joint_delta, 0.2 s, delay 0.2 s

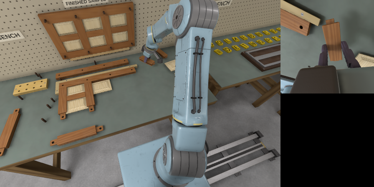R joints 22 41 17 94 -12 43 -58, 636 -82 75, 20 15 -97, 59 -81 0, 33. Torso joints 506. Base. Camera 10 161 635, 56 -19 -80, -31 -95 0

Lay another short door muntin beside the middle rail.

R471456578616480462422467 B500500500
